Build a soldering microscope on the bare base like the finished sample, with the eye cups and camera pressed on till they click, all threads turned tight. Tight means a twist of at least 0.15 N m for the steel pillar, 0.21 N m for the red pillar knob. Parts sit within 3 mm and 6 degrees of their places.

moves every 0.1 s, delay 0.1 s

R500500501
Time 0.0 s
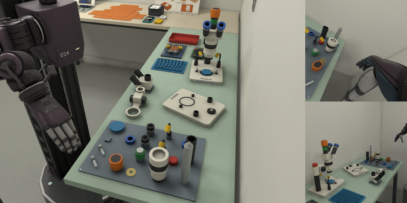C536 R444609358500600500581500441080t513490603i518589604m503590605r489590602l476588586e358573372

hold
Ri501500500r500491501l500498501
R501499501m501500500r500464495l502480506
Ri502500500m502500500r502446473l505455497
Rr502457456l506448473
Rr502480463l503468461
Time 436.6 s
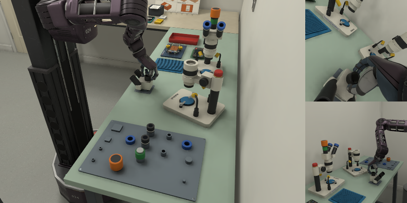C536 R495647500485599504595515472034t513516604i520563605m505563605r492534555l482533550e484557454

Rt500504500i500496500m500496500
Rt500499500i500496500m500495500
Ri500499500m500501500
Rt500509499i500498500m500497499r500500499l501500499
Rt501520495i499495499m500493497r500500498l501500498
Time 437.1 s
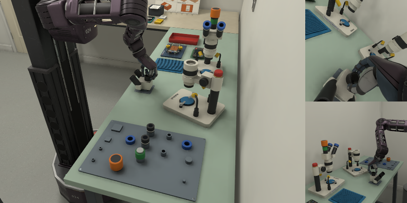C536 R495647500485599504595515472029t513516605i520558605m505559605r492534555l482533550e484557454

Rt502526492i499491498m500489496r500500497
Rt502523493i499490497l501500498
Rt502523493i499488497m499487496r500500498l501500498
Rr500500498
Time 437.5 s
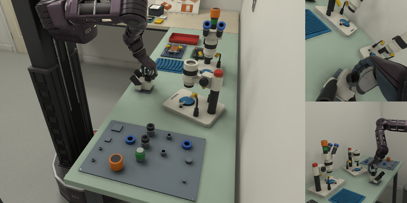C536 R495647500485599504595515472025t513520604i520558605m506558605r492534553l483533548e484557454

Rt502520494i498491498m499489496r500500498l500500498
R500500500501500501500t501517495i499494498m500491497r500500498l500500498
Rr500500498
Rm500492497r500500498l500501498
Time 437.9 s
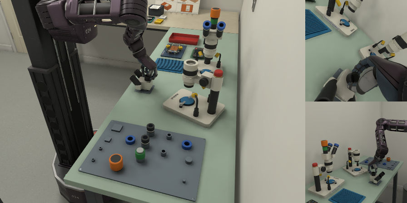C536 R495647500485599505595516472025t513519604i520557605m505557605r492533550l482533545e484557453

Rr500501498
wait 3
R500501500i499493499r499501499l500501499
hold
hold
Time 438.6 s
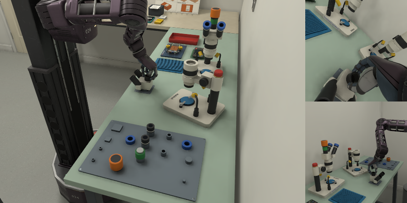C536 R495647500485599505595516472025t513519604i520557605m505557605r492534548l482534543e484557453

R500498501t501521494i499492498m500490497r500501499
R500494501t501524492i498490497
R501487500500501500500m500489496
R502479499500502500500m500488495r500501500
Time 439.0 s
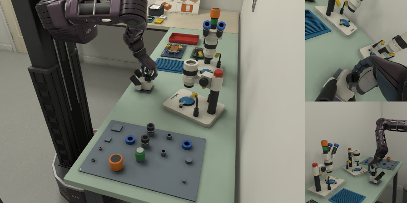C536 R495646500485599505595516472025t513520604i520558605m505558605r491535547l482535543e484556453

R506470497500504500500i499489497e494474496
R512464494500508500500e491470494
R518458490500512500500e488468491
R522455487500515500500e486469489
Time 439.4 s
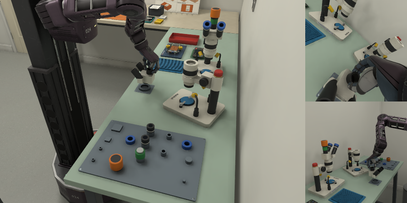C536 R498635499485599506592516465025t513520604i520558605m505558605r492536547l482535543e482547451

R524453484500516500500e485471490
R523453484500515501500e484473490
R522453483500513501500e484476490
R523455481500512500500e484478490
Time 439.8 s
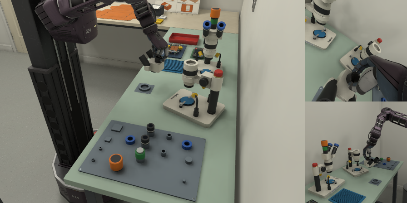C536 R508616492487599509582516446025t513520604i520558605m505558605r492536547l482535543e475534446

R525458478500510500500e484476497
R528462476500507500500e487481498
R531468473499504500500e490487498
R533474470e494493498
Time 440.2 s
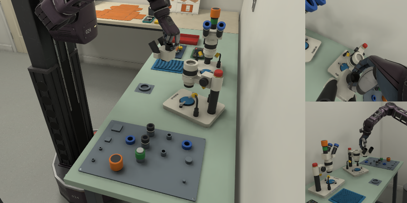C536 R519598483488599512574517434025t513520604i520558605m505558605r492536547l482535543e469525443

R535482469500499499500e499502496
R535490470500496499500e504510493
R530497474500495500500e507514494
R524501481500495500500
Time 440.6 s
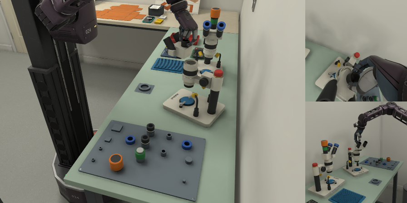C536 R534590470488599511574517435025t513520604i520558605m505558605r492536547l482535543e468525441

R516502488500496499500
R509502494
hold
hold
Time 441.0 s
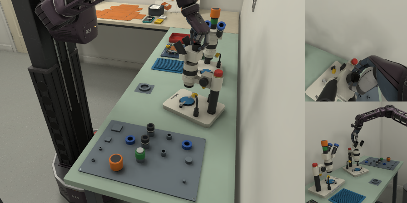C536 R542592463487599511578517439025t513520604i520558605m505558605r492536547l482535543e471530440

R499498501
hold
hold
hold
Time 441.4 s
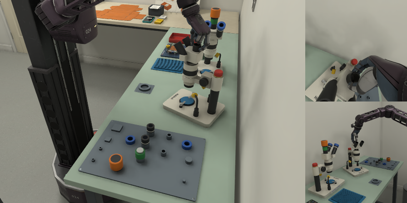C536 R543592463488599511578516439025t513520604i520558605m505558605r492536547l482535543e471530440

hold
hold
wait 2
R498498503
hold
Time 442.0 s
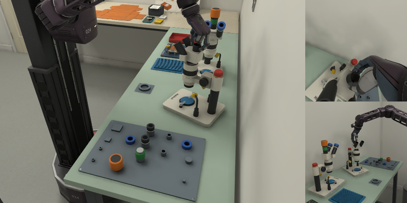C536 R543592463488599511578516439025t513520604i520558605m505558605r492536547l482535543e471530440

hold
hold
hold
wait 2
R500498503498501500500
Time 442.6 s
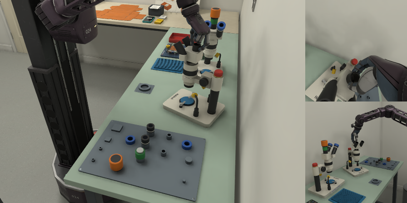C536 R542592463488599511578516439025t513520604i520558605m505558605r492536547l482535543e471530440

R501498504497503500500
hold
R500499502499501500500
R499499501
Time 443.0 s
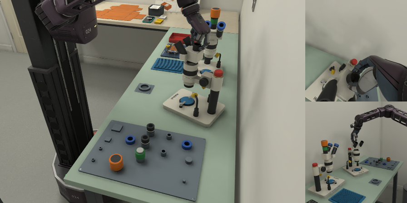C536 R543592464488599508576515437025t513520604i520558605m505558605r492536547l482535543e472530442

hold
hold
R499499502
R499500503
R499501502
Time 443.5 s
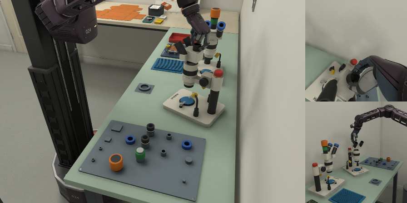C536 R543592464488599508576514437025t513520604i520558605m505558605r492536547l482535543e472530442

R499501501
R499500500
R499499499
R499499500
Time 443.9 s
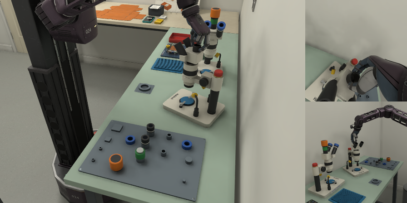C536 R543593464488599508576514437025t513520604i520558605m505558605r492536547l482535543e472530442

R499500502
R499501503
R499502502
R499503501
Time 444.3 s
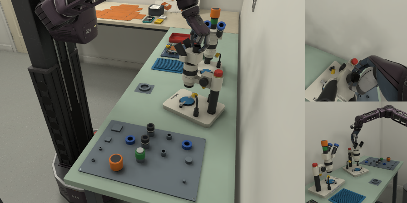C536 R543594464488599508576514437025t513520604i520558605m505558605r492536547l482535543e472531442

R499504501
R499503502
R499502502
R499501501
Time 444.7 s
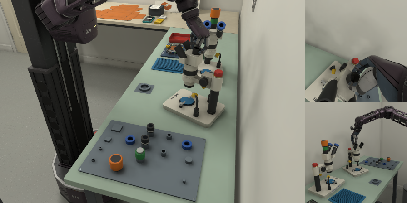C536 R543596464488599508576514437025t513520604i520558605m505558605r492536547l482535543e473532442

hold
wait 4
R499498501
hold
hold
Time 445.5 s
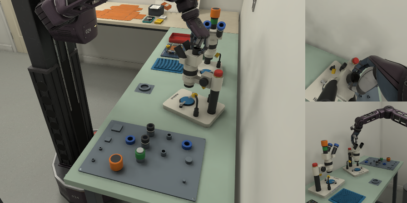C536 R543596464488599508576514437025t512520604i520557605m505558605r492536547l482535543e473532442

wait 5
R499499502t502516496i499492498m500491497
Rt500505499i500498499m500497499
Rt500499500i500501500m500501500
Rt500497500i500504500m500503500
Rt500495500i500505500m500505500
Rt500483499i500517500m500518499r500500503l500498502
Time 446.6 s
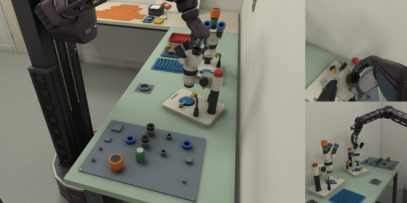C536 R543596464488599508576514437030t512517604i520560605m505560605r492536547l482535543e473532442

Rt500486500i500514500m500514500r500498505l500499504
R499500501t500491500m500509500r500499503
Ri500502500r500498505l500500502
Rr500499504l501499504
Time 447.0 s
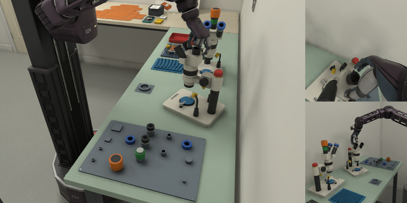C536 R543596464488599508576514437058t512503604i520575605m505575605r492535551l482534546e473532442

hold
Rr500500502l501499502
R499498501l500500501
R499496502
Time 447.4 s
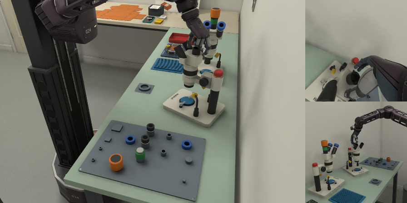C536 R543596464488599508576514437058t512503604i520574605m505575605r492534555l482532549e473532441

R499492502
R499484500
R497480495500501500500
R491484485499504499500
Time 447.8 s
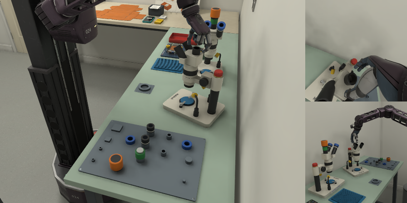C536 R543591463488599508576514436058t512503604i520574605m505575605r492534556l482532550e472531441

R484494474499508499500
R478505464499511499500e481494477
R473514458499512499500e479497473
R471518456499512499500e478500471
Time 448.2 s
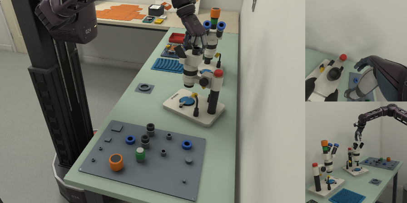C536 R536591451491599508568512427058t512503604i520574605m505575605r492534556l482532550e466528435

R470521457498512499500
R469523459498511499500
R469523462498510499500
R468524463498509499500
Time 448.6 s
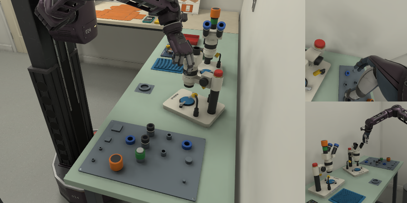C536 R523600432494600508555510417058t512503604i520574605m505575605r492534556l482532550e456529422

R467526464498507499500e474518471
R466528465498506499500e472521471
R465529467499505500500e470526471
R465529468498504500500e467527473
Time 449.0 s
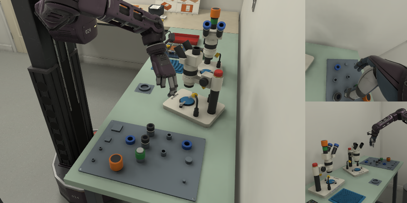C536 R510612416496600506546507411058t512503604i520574605m505575605r492534556l482532550e446536410

R464529469498503499500e464532475
R464530470498502499500e459538476
R464530470e455537480
R464530470498500499500e455537486
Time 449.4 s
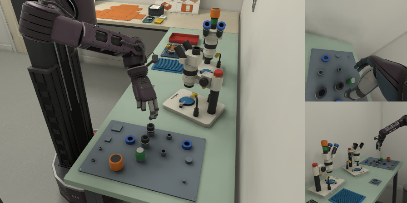C536 R495624402497600504542505410058t512503604i520574605m505575605r492534556l482532550e430549399

R464529470498499499500e452535490
R464529470498498499500e454531495
R466528469498497499500
R470526472498497499500
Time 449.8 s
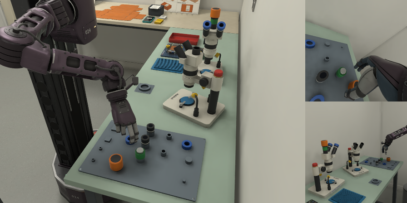C536 R479637388499600502544502410058t512503604i520574605m505575605r492534556l482532550e411564394

R475521477499498499500
R483515485499498500500
R491509491499499500500
R497504497
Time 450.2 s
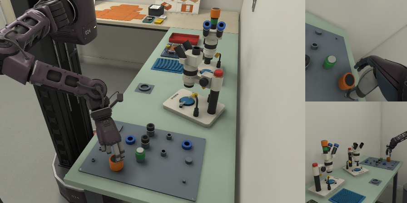C536 R470646379499600500548500412058t512503604i520574605m505575605r492534556l482532550e400569395

hold
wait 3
R501499501
R502499500
R502499500
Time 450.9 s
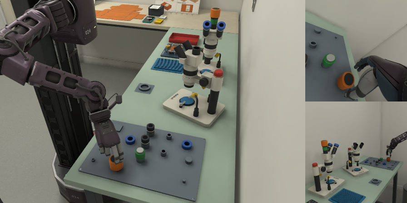C536 R470646378500600500547500412058t512503604i520574605m505575605r492534556l482532550e399569395

hold
hold
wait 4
R501504501
R501508501
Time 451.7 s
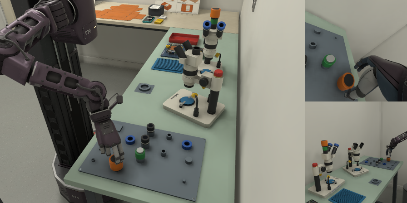C536 R470646378500600500547500412058t512503604i520574605m505575605r492534556l482532550e400569395

R501514501
R501517501e508504500
R500516501e506505500
R500510501e504504500
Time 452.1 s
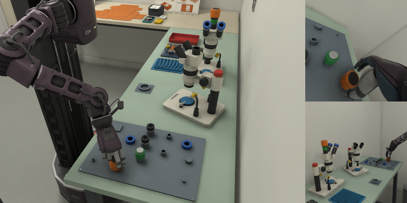C536 R471653378500600500547500412058t512503604i520574605m505575605r492534556l482532550e403570394

R500505501e502502500
hold
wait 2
Rt500505500i500495500m500495500
hold
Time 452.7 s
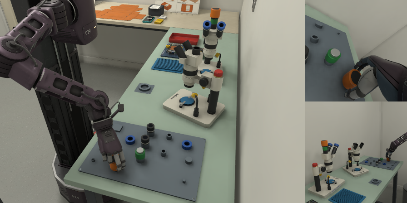C536 R471655378500600500547500412058t512503604i520574605m505575605r492534556l482532550e404571394

Rt500505500i500495500m500495500
Rt500504500i500495500m500495500
Rt500504500i500495500m500495500
Rt500504500i500495500m500495500
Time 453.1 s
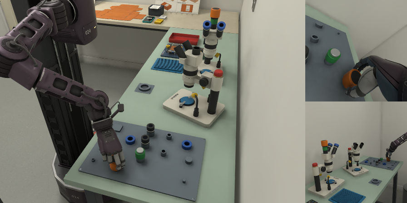C536 R471655378500600500547500412047t512509605i520568605m505569605r492534556l482532550e404571394

Rt500504500i500495500m500495500
Rt500504500i500495500m500495500
Rt500501500i500499500m500499500
Rt501508499i499498499m500497499r500500499l500500499
Rt501515498i499495499m500494498r500500497l500500498
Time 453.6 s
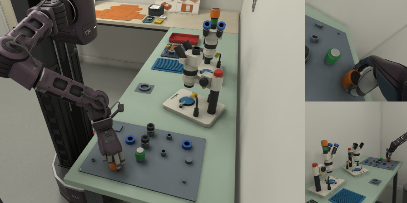C536 R471655378500600500547500412040t512511605i520563606m505564606r492534556l482532550e404571394

Rt501519496i499492498m500492497l501500498
Rt501518497l501501498
Rt501519496i499490498m500490497r500500498l501501498
Rr500500498
Rr500500498l500500498
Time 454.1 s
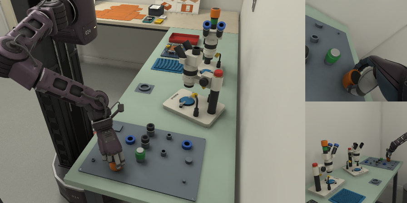C536 R471655378500600500547500412037t513513604i520563605m505564605r492534552l483533547e404571394

hold
R500497501r500500498l500500498
R500493501
R504485503500498500500
R510476505500495500500r500501498l500501499
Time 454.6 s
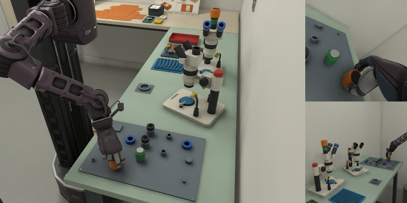C536 R471653378500600500548500412037t513513604i520563605m505564605r492534549l482533544e404571394

R518470509500492500500
R527469513500488500500
R533476514500487500500
R533487514500488500500
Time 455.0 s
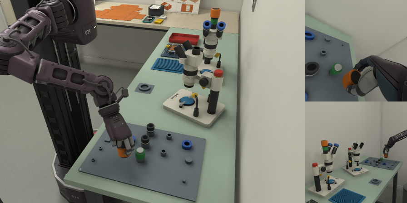C536 R479641382500600500560500420037t513513604i520563605m505564605r492535548l482534544e403569394

R527496511500490500500r499501499l500501499
R517502508500493500500
R508503505
hold
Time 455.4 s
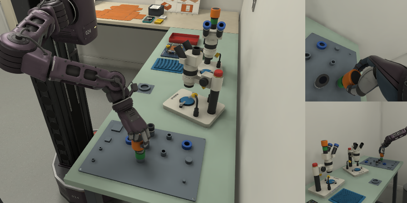C536 R489640386499600500569500428037t513513604i520563605m505564605r491535547l482535543e411568394

R500500501
hold
hold
R500499501
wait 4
R500500501
R500501501500499499500
R500502500t500518497r500501500
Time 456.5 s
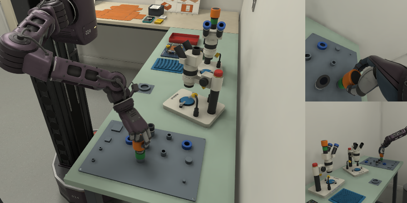C536 R490640386500600500569500428037t513513604i520563605m505564605r491535547l482535543e412568394

R500502500
R501502500
R501502500
R500501500
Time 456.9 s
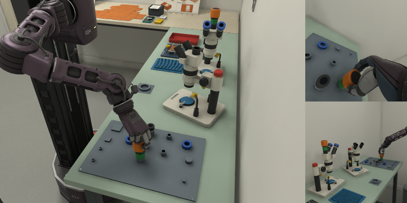C536 R490642386500600500570500428037t512513604i520562605m505563605r491536547l482535543e412568394

hold
R500500501
R500502501
R500503501
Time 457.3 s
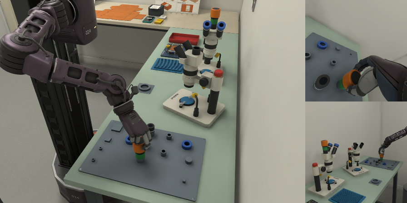C536 R490642386500600500570500428037t512513604i520562605m505563605r491536547l482535543e413568394

R500503502
R500502502
hold
Rt502519496i499491499
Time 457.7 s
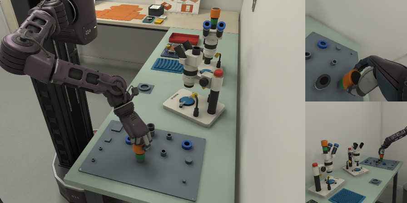C536 R490643386500600500570500428037t511513604i520562605m505563605r491536547l482535543e413569394

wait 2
Rt501510499i500496499m500495499
Rt499500500i500500499m500499500
Rt500498500i500502500m500502500
Rt500496500i500504500m500504500
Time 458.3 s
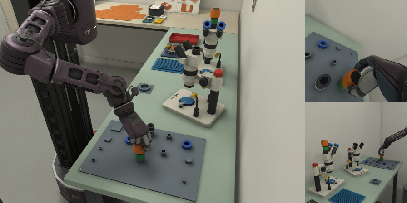C536 R490643386500600500570500428039t511512604i520563605m505564605r491536547l482535543e413569394

Rt500495500i500507500m500506500r500500501l500500501
Rt501496500m500505500r500500503l501497503
Rt501498500r500499503l500499503
Rt501500500r500498506l500498505
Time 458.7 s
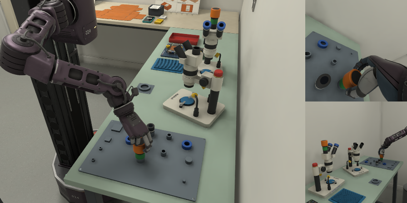C536 R490644386500600500570500428050t512507604i520570605m505570605r491536549l482534544e413569394

hold
Rr500500503l501499503
R500497501r500500502
R499493501l501500501
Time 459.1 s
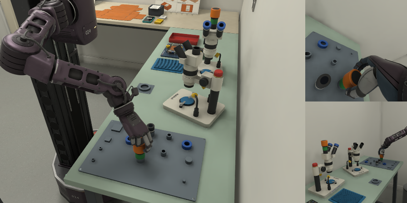C536 R490644386500600500570500428050t512507604i520570605m505571605r491535554l482532549e413569394

R499490501501500500500
R499489502501501501500
R499489501
R500490501500500501500
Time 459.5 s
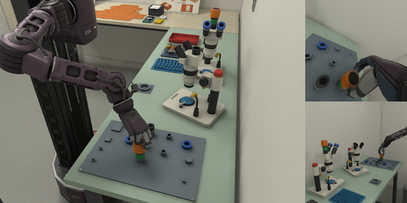C536 R490640386500600501569501428050t512507604i520570605m505571605r491534555l482532550e412568394

R500493501
hold
hold
hold
Rt500512500i500487500m500488500
